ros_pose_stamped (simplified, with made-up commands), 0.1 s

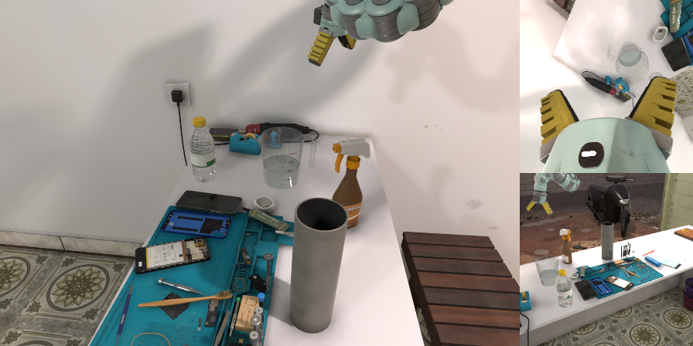R 524 29 408, 16 -9 -98, -32 94 -14, 87. Camera -263 555 673, 77 -32 -55, -39 -92 -1
pose: {position: {x: 0.5240, y: 0.0290, z: 0.4084}, orientation: {x: -0.167, y: 0.982, z: -0.058, w: 0.071}}
gripper: {position: 0.0870}

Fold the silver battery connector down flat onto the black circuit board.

pose: {position: {x: 0.5401, y: 0.0491, z: 0.4068}, orientation: {x: -0.256, y: 0.958, z: -0.081, w: 0.097}}
